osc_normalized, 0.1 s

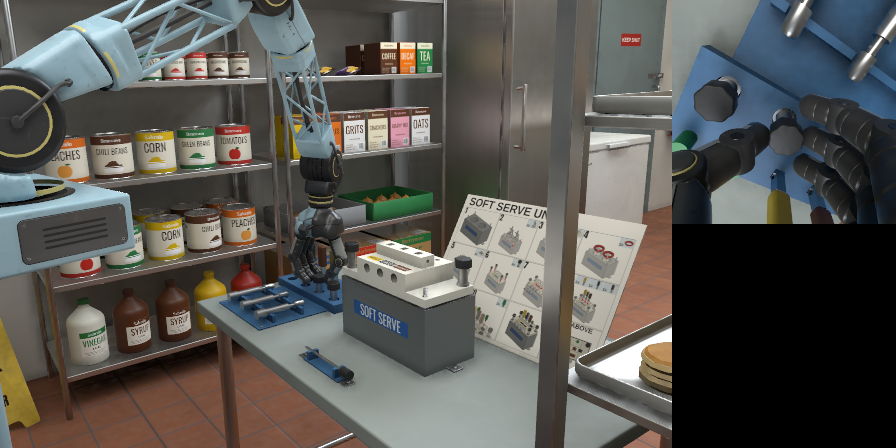R 761 123 64, -1 6 -100, -29 95 6, 26, tips 0 -24 175, 30 21 177, 0 25 178, -30 20 177. Base. Camera -203 -892 527, 69 68 -23, 70 -72 -3

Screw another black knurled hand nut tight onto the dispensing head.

[0.000, -0.001, 0.014, 0.000, 0.000, 0.000, 0.85, 0.000, 0.008, -0.002, 0.000, -0.014, 0.000, 0.000, -0.015, 0.000, 0.000, -0.019, 0.000, 0.000, 0.000, 0.000]
